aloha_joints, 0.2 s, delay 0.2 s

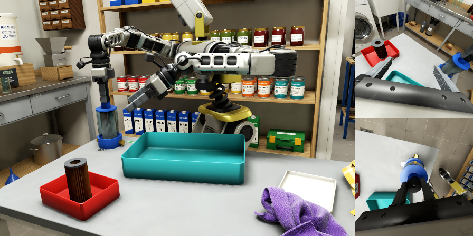R joints 110 -6 -112 51 -59 85 79, 520 44 193, 0 0 -100, -45 -89 0, 34. L joints 84 86 -82 124 67 -39 -152, 495 295 218, 79 -30 -54, -35 -94 0, 109. Torso joints 368. Base. Camera 759 1150 421, -43 -86 -28, -89 46 -5
[1.468, 1.494, -1.427, 2.156, 1.178, -0.677, -2.648, 0.99, 1.919, -0.106, -1.949, 0.888, -1.036, 1.489, 1.374, 0.31, 0.368, 0.000, 0.000, 0.000]

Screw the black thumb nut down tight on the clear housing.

[1.468, 1.494, -1.427, 2.156, 1.178, -0.677, -2.648, 0.99, 1.925, -0.107, -1.960, 0.892, -1.025, 1.483, 1.499, 0.23, 0.368, 0.000, 0.000, 0.000]
